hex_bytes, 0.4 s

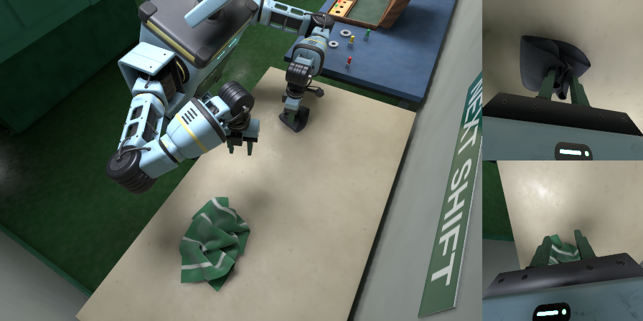R -36 723 537, 1 100 -1, 99 -1 -17, 45. L 161 874 805, 0 100 -1, -37 -1 -93, 29. Base. Camera 1730, -4 82 57, 100 5 0

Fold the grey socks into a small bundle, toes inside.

8008008008008008009727EF8B56C97FB80181B985800800800
